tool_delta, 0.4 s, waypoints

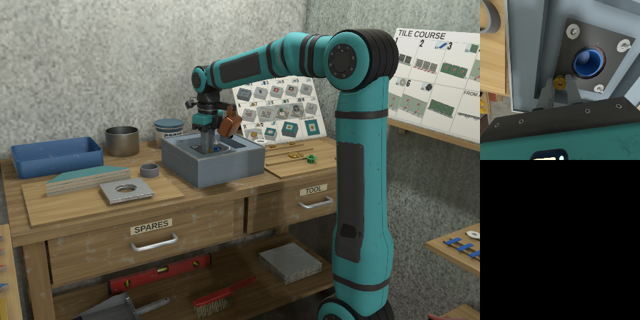R -89 427 1291, 0 100 0, 48 0 88, 22. Camera 517, 1 34 94, 100 -3 0

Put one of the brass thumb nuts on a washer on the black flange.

R500500500500500513491
